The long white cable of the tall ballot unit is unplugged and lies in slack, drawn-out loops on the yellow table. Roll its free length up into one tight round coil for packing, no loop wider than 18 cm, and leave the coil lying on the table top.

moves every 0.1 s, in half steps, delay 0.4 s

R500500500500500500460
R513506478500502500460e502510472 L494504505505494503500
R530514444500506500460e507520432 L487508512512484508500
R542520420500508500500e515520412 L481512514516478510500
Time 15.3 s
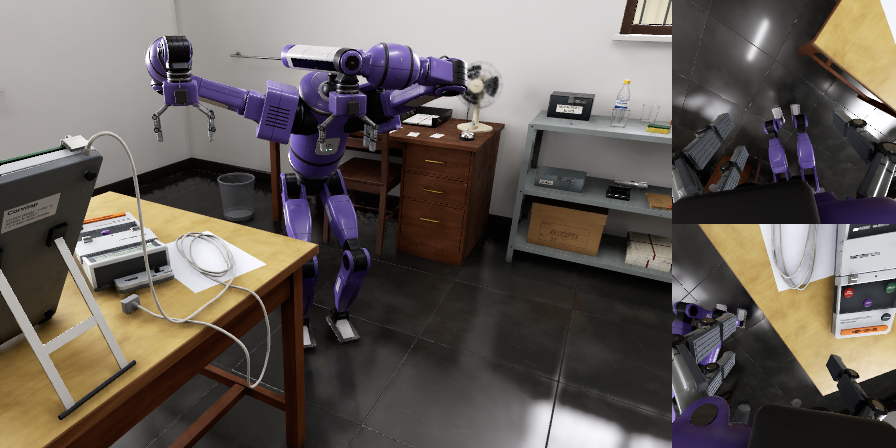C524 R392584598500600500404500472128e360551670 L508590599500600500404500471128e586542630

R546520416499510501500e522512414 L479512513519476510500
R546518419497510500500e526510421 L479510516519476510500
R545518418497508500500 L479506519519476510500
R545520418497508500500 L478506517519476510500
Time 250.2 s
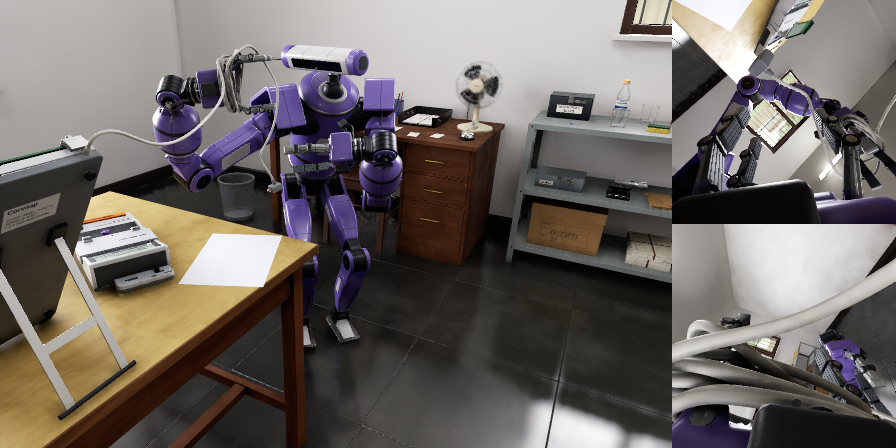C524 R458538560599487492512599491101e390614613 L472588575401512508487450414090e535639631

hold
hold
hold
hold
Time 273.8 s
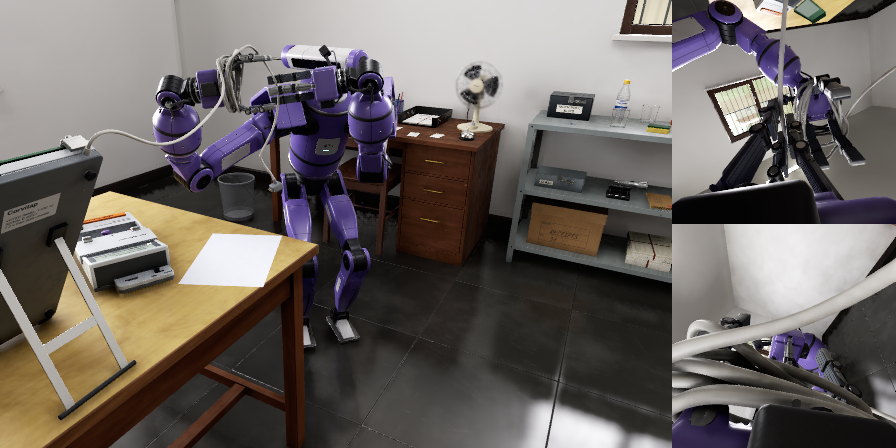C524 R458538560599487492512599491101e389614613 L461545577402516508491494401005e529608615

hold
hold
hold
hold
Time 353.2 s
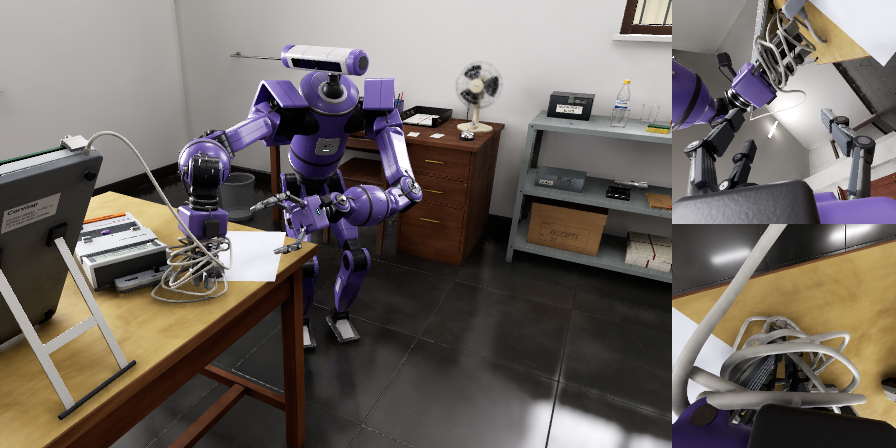C524 R423640497490598481418481445006e413590591 L462619521438492422534586463105e557636630

R500496506502528496500 L499494508524502527479
R500496506503528495500 L497494508524502530500
R504494504503528495500 L497494508524502530500
R504494504502530496500 L498492507522502528500
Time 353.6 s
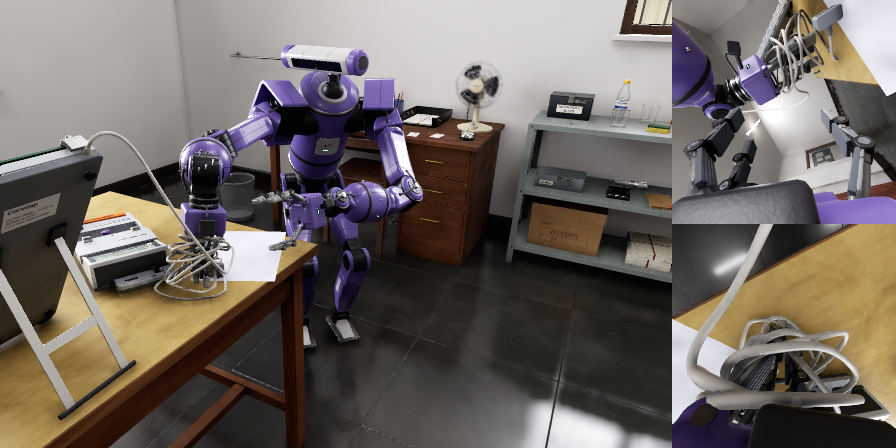C524 R423639498489598485409484462006e415589590 L461617523438495422515597481105e558636630

R502496506502530496500 L498494507522502528500
R502498506503530495500 L497494505522502528500
R503496503503530495500 L498496504522502528500
R503496503503530495500 L500496503524502530500
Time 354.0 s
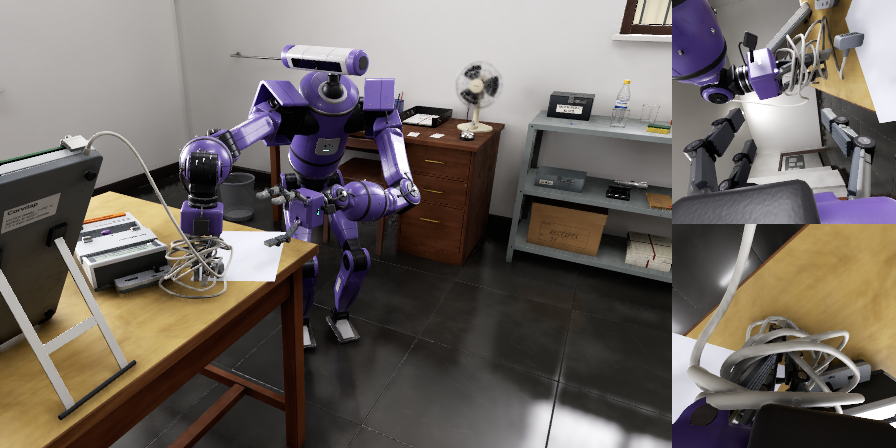C524 R423638499490599489402489483006e418588589 L460616525438495422493600499104e556638632

R502496506502528496500 L498498504524502530500
R502498506502526496500 L498496504522502528500
R501498504502526496500 L500498503524502527500
R504500502502526496500 L501498501524502527500
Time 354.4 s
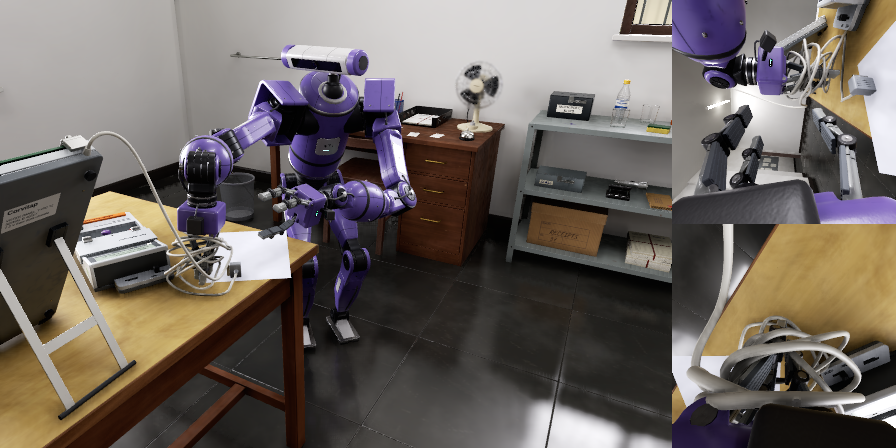C524 R424638500492599493400493506006e420587588 L460615526438495422471594517084e554641634

R504500502502526496500 L500500500522502528500
R503498503503524495500 L500500500522502528500
R503498503502522496516 L497502500524502530500
R503500503503522497500 L497502497524500530500e467516514
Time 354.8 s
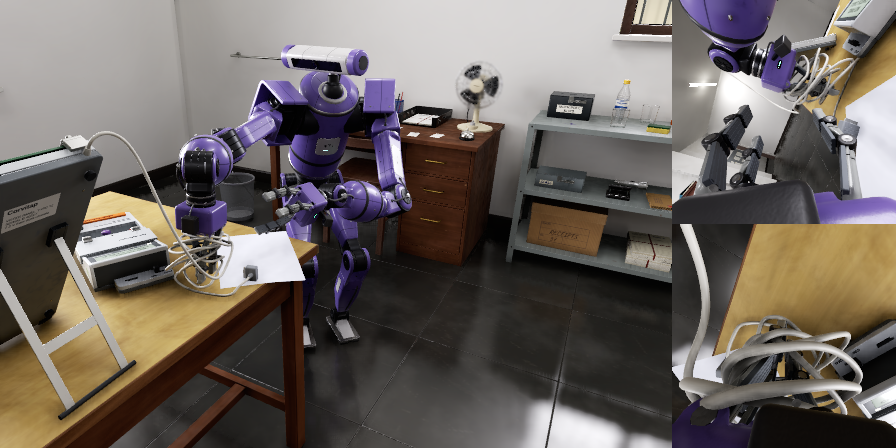C524 R424637501495600496403496526006e422587588 L460614527438495422452581533084e550644636

R503500503503520497500 L493502493522500528500
R504498502500516497500 L494502490522502528500
R501498501500514497500 L492506488522502528500
R501500501501514499500 L489506488522502528500
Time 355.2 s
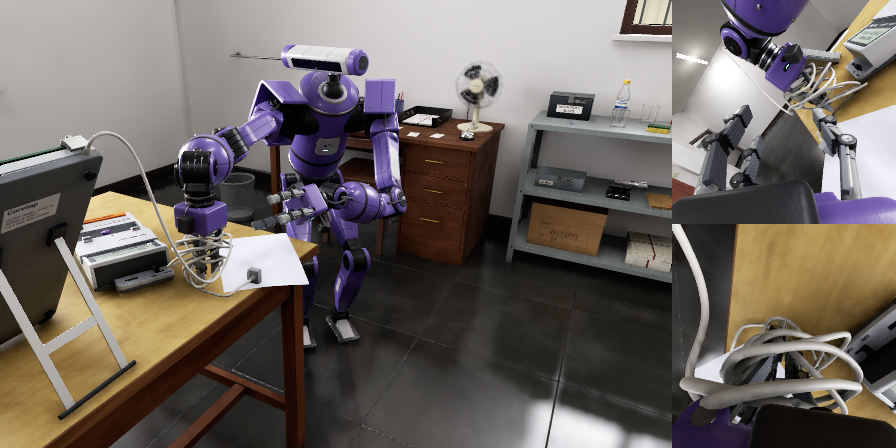C524 R425637502497600498410498543006e424586587 L460614526438495422436561547084e546646637

R503500500501512499500 L490506485525502528500
R500498500500508497500 L491504487525502528500
R500498500500506497500 L489504488522500528500
L487504488521500527500
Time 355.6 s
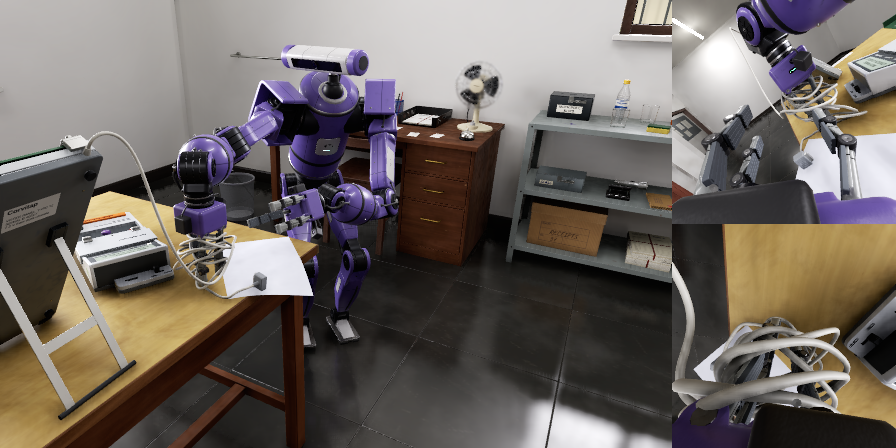C524 R425637502499600499416499554022e425585586 L458615524438494422426537556084e540648639

L492504488517502519500
L498502494509500510500
hold
hold
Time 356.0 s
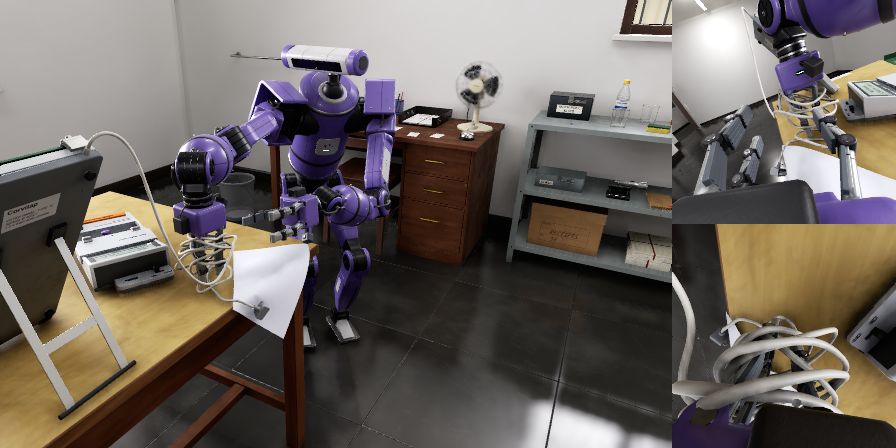C524 R425637502501600500419500559022e426585586 L455616521438495422422509562084e533647639

hold
hold
hold
hold
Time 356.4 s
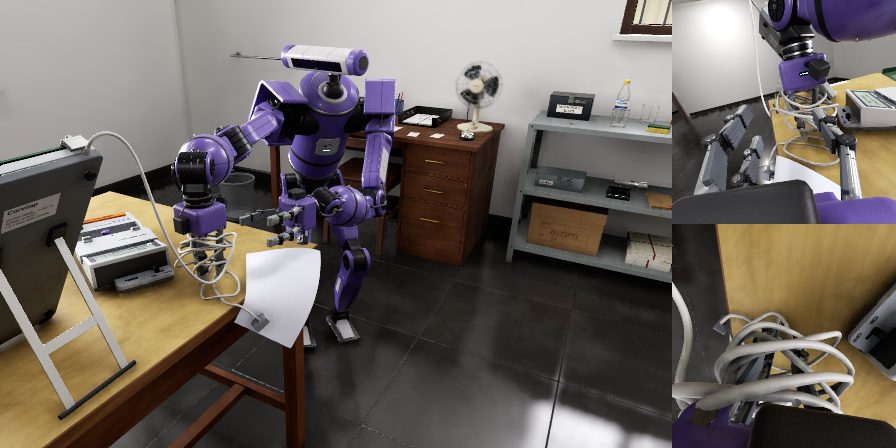C524 R425637502500600500419500559022e427585586 L455616520438495422422500562084e530647639

hold
hold
hold
hold
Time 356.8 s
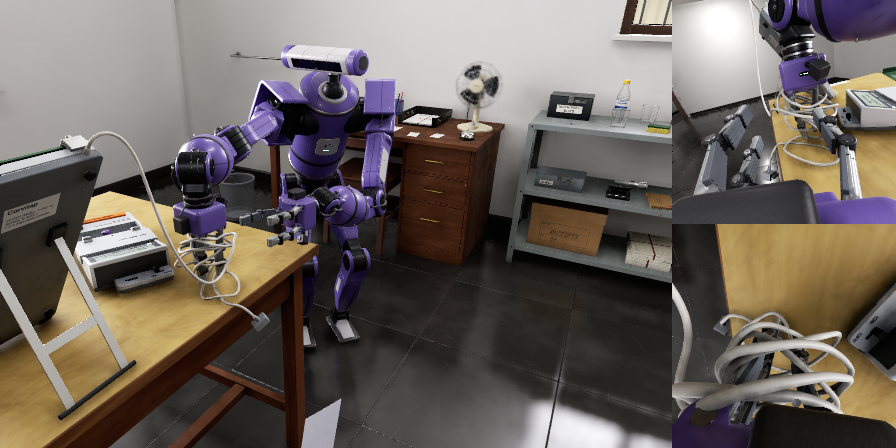C524 R425637502500600500419500559022e427585586 L455616520438495422422500562084e530647639

hold
hold
hold
hold
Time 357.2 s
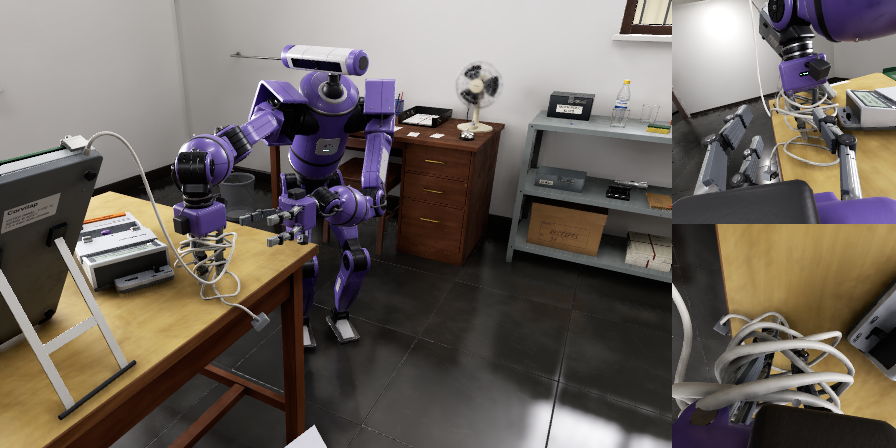C524 R425637502500600500419500559022e427585586 L455616520438495422422500562084e530647639

hold
hold
hold
hold
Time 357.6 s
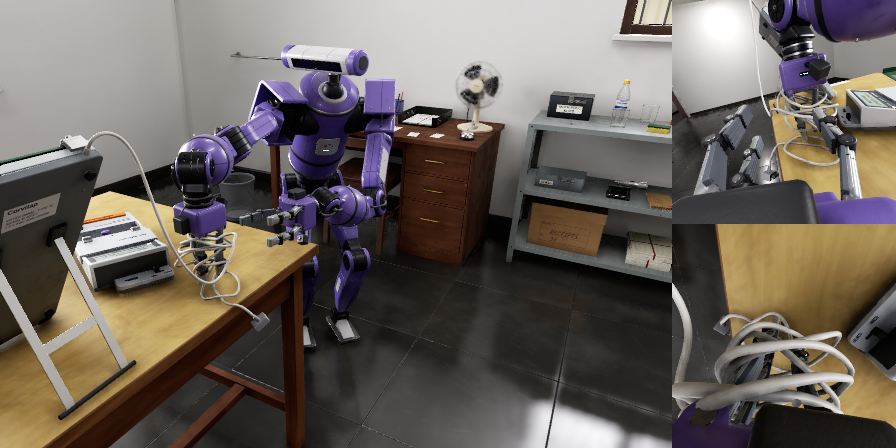C524 R425637502500600500419500559022e427585586 L455616520438495422422500562084e530647639

hold
hold
hold
hold
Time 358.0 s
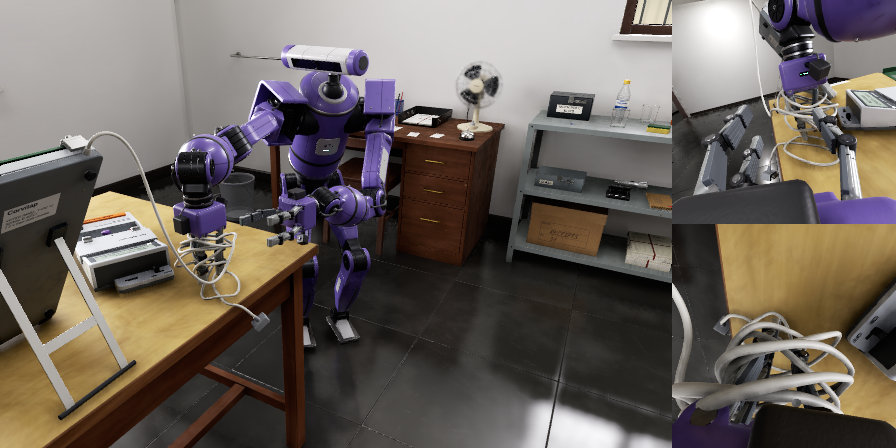C524 R425637502500600500419500559022e427585586 L455616520438495422422500562084e530647639

E507501
E528505
E560511
E593516
E616520
E623522
E614520
E588516
